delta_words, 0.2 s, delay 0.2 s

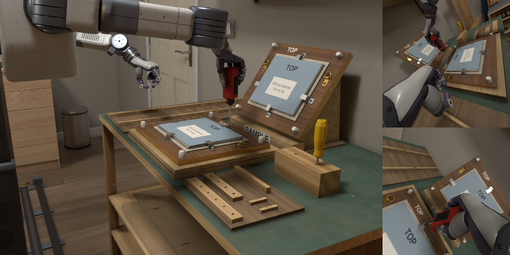R 129 279 1387, 9 99 -6, 62 0 79, 35, tips 14 21 124, 21 71 125, 4 72 125, -13 72 121, -27 68 110. L -158 332 1540, 19 97 -17, -89 24 38, 5, tips 17 -33 106, 18 -61 108, 6 -43 74, -9 -40 65, -22 -39 59. Base. Camera 493, 0 30 95, 100 0 0

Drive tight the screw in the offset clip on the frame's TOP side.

R right 1 down 6 near 1 tipaway 0 close 15t503547479i499475492m500486495r501489497l500500500 L right 1 open 1t500500499i500501500m500500500r500500500l500500500 B500500500
